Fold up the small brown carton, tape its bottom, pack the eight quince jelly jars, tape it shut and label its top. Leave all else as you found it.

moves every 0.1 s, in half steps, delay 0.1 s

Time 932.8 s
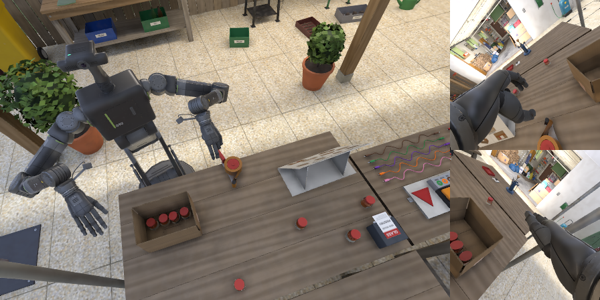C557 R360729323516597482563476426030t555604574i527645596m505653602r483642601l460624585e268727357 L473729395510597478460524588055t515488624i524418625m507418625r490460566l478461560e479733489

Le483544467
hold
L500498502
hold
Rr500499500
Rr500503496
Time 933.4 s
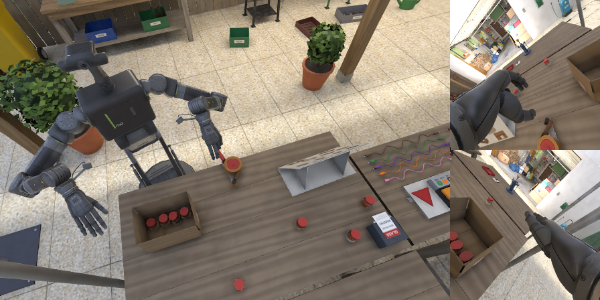C557 R360729323516597482563476426030t555604574i527645596m505653602r483642601l460624585e268727357 L473729395510597478459524588055t515488624i524418625m507418625r490460566l478461560e477738484

B501502503
B503507510
B506515521
B509523533
B512531543
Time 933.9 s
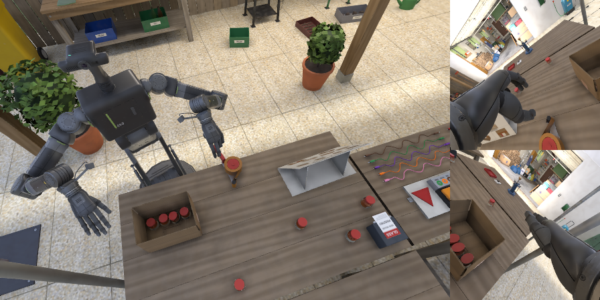C557 R368729324517597482566476429030t555604574i527645596m505653602r483642601l460624585e279727354 L478728400512597478456525587055t515488624i524418625m507418625r490460566l478461560e481738492

B514538553
B515543560
B517548568
B518553575
B519556579
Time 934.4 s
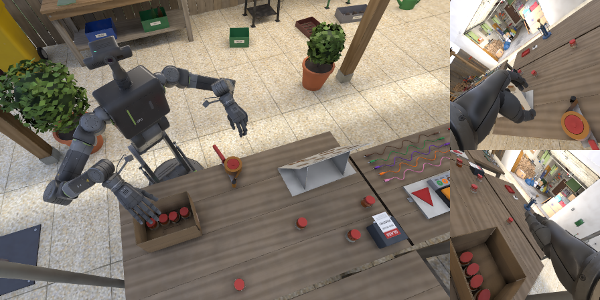C557 R418729336520597486579476444030t555604574i527645596m505653602r483642601l460624585e328727347 L511729434516597481439524575055t515488624i524418625m507418625r490460566l478461560e493738526

B519558581
B520560584
B520561585
B520559582
B519557581
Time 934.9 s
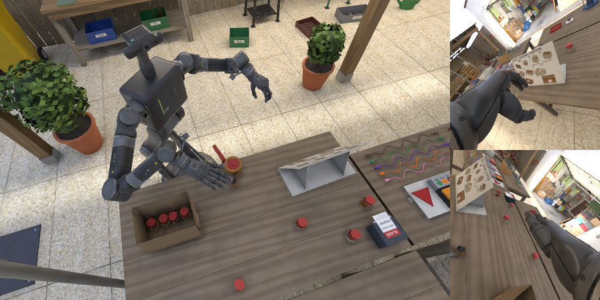C557 R482729371523597493592476469030t555604574i527645596m505653602r483642601l460624585e392727354 L541729491520597486420524554055t515488624i524418625m507418625r490460566l478461560e498738574

B518554576
B517550571
B516545563
B514539555
Rr500499500 B512533547
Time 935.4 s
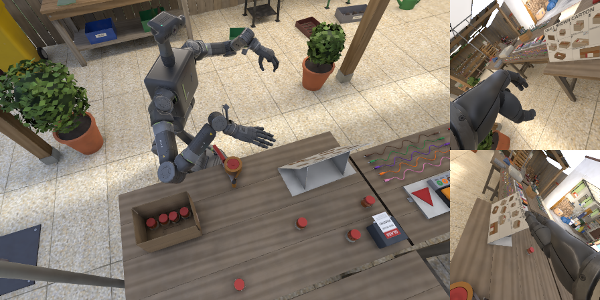C557 R526729415524597498597476494030t555604574i527645596m505653602r483642601l460624585e441727374 L553729546523597492409524532055t515488624i524418625m507418625r490460566l478461560e490738614

Rr499503496 B510525535
B507518526
B504510514
B503503505
Rr500503496 B507499500
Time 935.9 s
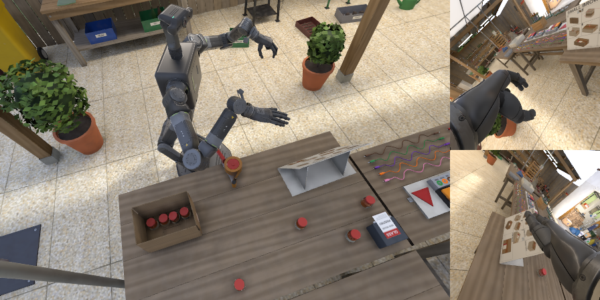C557 R540729435524597501597476504030t555604574i527645596m505653602r482642601l460624585e456727383 L554729568524597494406524523055t515488624i524418625m507418625r490460566l478461560e486738626

B514497499
B523497500
B532497500
B539497500
B545496500
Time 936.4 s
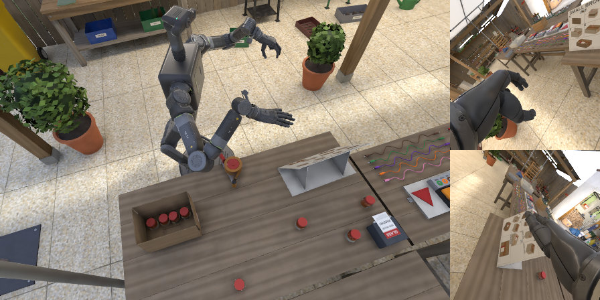C557 R549728431525597501597475503030t555604574i527645596m505653602r483642601l460624585e469727381 L563728565524597494406525523055t515488624i524418625m507418625r490460566l478461560e499738623

B551495500
B556494500
B560493500
B563493500
B566493500
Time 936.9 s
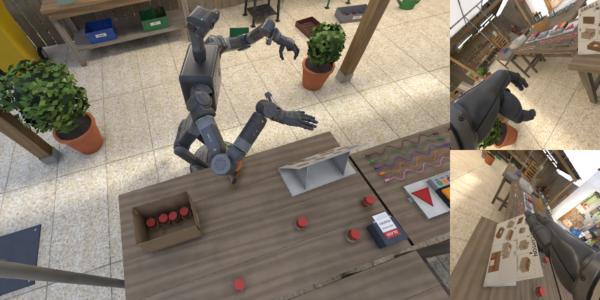C557 R577729426524597501597476503030t555604574i527645596m505653602r483642601l460624585e497727374 L591729559524597494406525523055t515488624i524418625m507418625r490460566l478461560e527738617

B565493500
B565493500
B564493500
B561494500
B557494500
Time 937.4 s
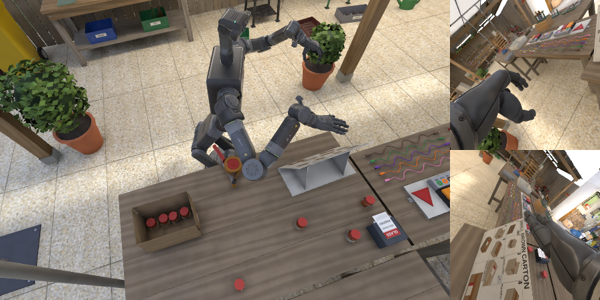C557 R611729418524597501597476503030t555604574i527645596m505653602r483642601l460624585e530727367 L625729552524597494406524523055t515488624i524418625m507418625r490460566l478461560e560738610

B552494499
B547495499
B540496500
B533497500
B526497500
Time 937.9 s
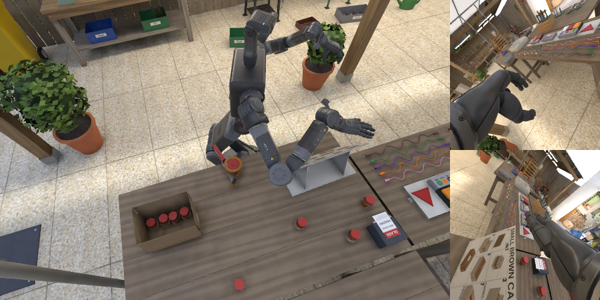C557 R635729413524597501597476503030t555604574i527645596m505653602r483642601l460624585e552727362 L649729547524597494406524523055t515488624i524418625m507418625r490460566l478461560e583738605

B518498500
B510499500
hold
hold
hold
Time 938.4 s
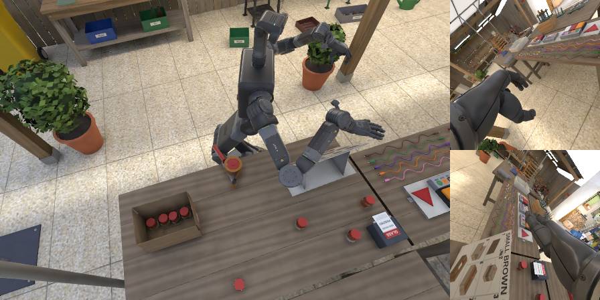C557 R641729412524597501597476503030t555604574i527645596m505653602r483642601l460624585e557727361 L656729545524597494406524523055t515488624i524418625m507418625r490460566l478461560e588738604

hold
hold
hold
hold
hold
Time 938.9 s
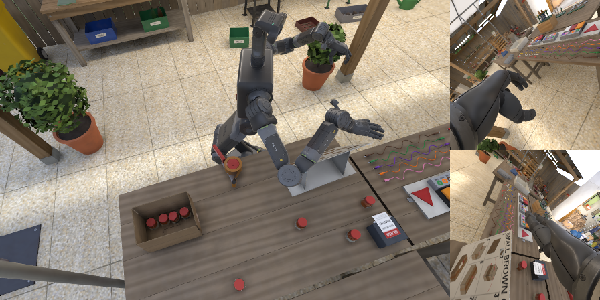C557 R641729412524597501597476503030t555604574i527645596m505653602r483642601l460624585e557727362 L656729545524597494406524523055t515488624i524418625m507418625r490460566l478461560e588738604

hold
Ri500499501
Rt512491506i499494507m500497503r500500499
Rt523465522i498485515m500486512r501474516l500492507
Rt512435540i497470523m501472519r504424512l507454520
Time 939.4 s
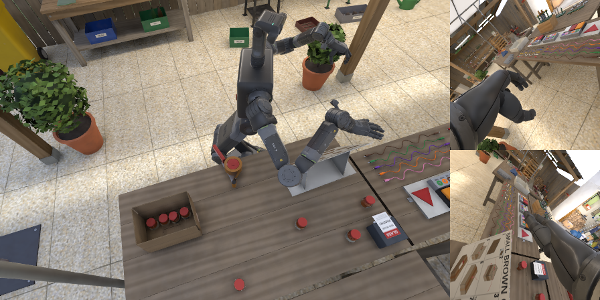C557 R641729412524597501597476503035t568593582i526638603m505648607r483636608l460622587e557727362 L655729545524597494406524523055t515488624i524418625m507418625r490460566l478461560e588738604

Rt475415543i498470520m501463517r507404474l516422499
Rt445419529m501471511r506433446l516430468
Rt448448510i499489505m501482504l505463459
Rt472473498l505492475
Rt490489497l504500491
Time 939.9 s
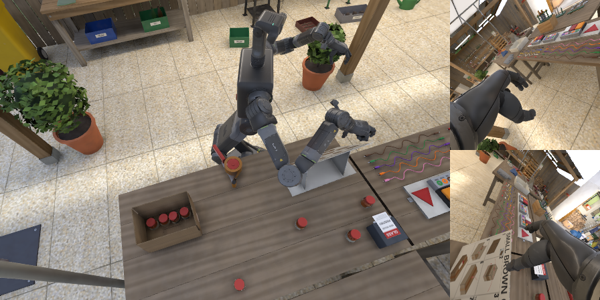C557 R641729412524597501597476503096t521492624i524606624m506607625r490540567l477538564e557727362 L655729545524597494406524523055t515488624i524418625m507418625r490460566l478461560e588738604

Rt494495498m500499500l502501496
hold
hold
R499506485500502500500t499500500
R500520465500504502500
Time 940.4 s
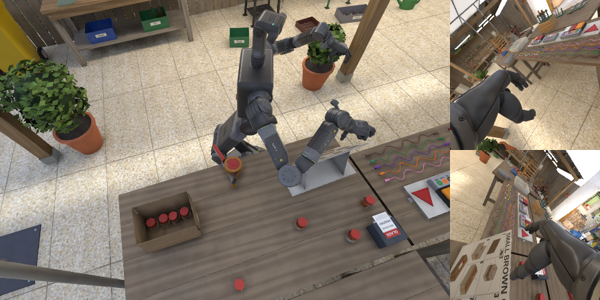C557 R641729411524597501597476503096t515487623i523606624m507607625r490540566l478539560e557727361 L655729545524597494406524523055t515488624i524418625m507418625r490460566l478461560e588738604

R501536436501506504500
R503548414501508506500
R502556400502510509500
R503560394500510508500
R504562390500510508500
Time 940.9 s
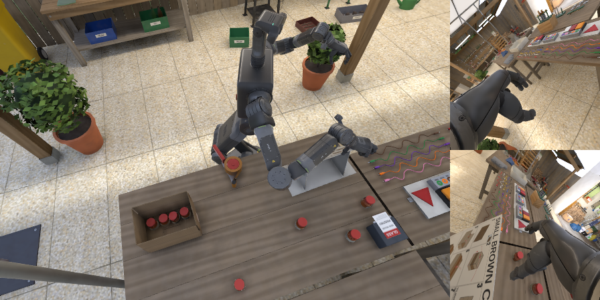C557 R642741390518598500598482496096t515488623i523606624m507607625r490540566l478539560e543724357 L655729545524597494406524523055t515488624i524418625m507418625r490460566l478461560e588738604

R504564390500510508500
R504564390500512508500
R504564390501512506500
R504562392501512506500
R504562390500512508500
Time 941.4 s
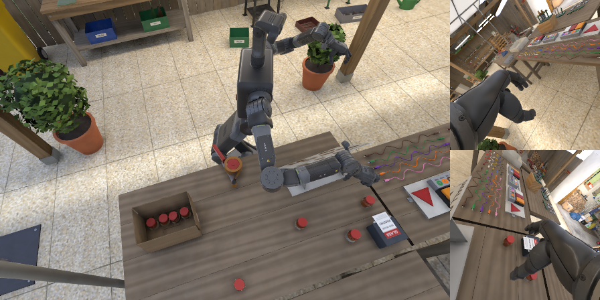C557 R643758363512599500598488487096t515488623i523606624m507607625r490540566l478539560e536722355 L655729545524597494406524523055t515488624i524418625m507418625r490460566l478461560e588738604

R504562392500510508500
R504562392500510508500
R504564390500512508500
R506562392500512508500
R504558400500510508500
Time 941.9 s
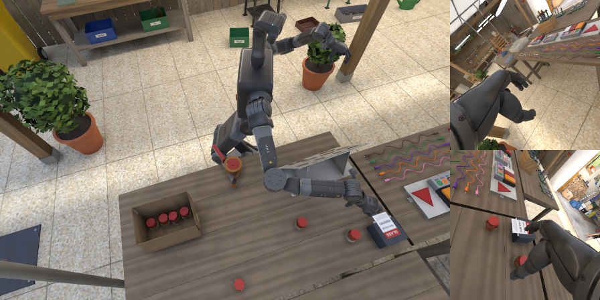C557 R644774335504600500597496478096t515488623i523606624m507607625r490540566l478539560e542729358 L655729545524597494406524523055t515488624i524418625m507418625r490460566l478461560e588738604

R503548414499508506500
R504538435499508504500
R504526451499506504500
R503514472
hold
